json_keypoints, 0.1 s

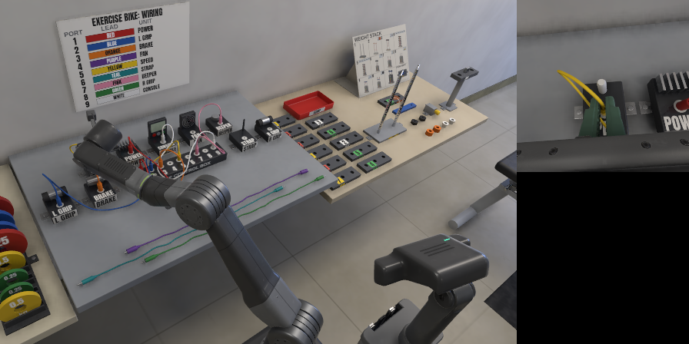R 832 223 75, 65 0 -76, -1 -100 0, 7. Base. Camera -215 483 974, 54 -50 -68, -60 -79 12
{"arm": {"points": [754.1, 223.7, 166.1, 832.0, 236.6, 74.8, 831.9, 209.6, 74.8]}, "base": [0.0, 0.0, 0.000]}

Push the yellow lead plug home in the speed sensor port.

{"arm": {"points": [754.2, 223.7, 164.0, 832.0, 242.7, 72.5, 831.7, 203.7, 72.5]}, "base": [-0.1, 0.0, 0.000]}
